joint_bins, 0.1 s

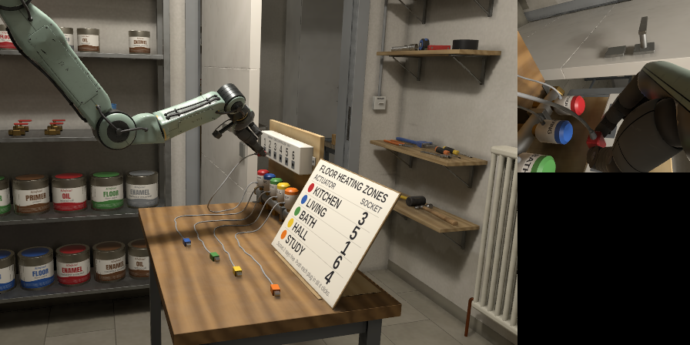R joints 21 29 81 36 -67 -96, 793 -155 229, 59 -30 -75, 50 86 5, 6, tips 19 37 148, 21 69 150, 8 54 76, -14 52 67. Torso joints 752. Base. Camera -440 -1237 504, 74 64 -21, 66 -75 3

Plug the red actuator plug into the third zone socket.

128 131 123 128 127 125 0 127 125 129 127 131 129 128 128 128 128 128 128 128 128 128 128
